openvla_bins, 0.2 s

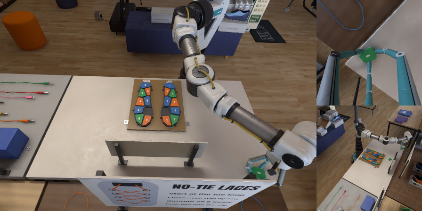R 409 274 721, -3 62 78, -24 -76 60, 41, tips 0 -28 199, 22 13 199, -24 14 199. Base. Camera 733, 3 -63 -78

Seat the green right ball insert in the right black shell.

127 119 118 128 128 128 39 128 128 128 128 128 128 128 128 128 128 128 128
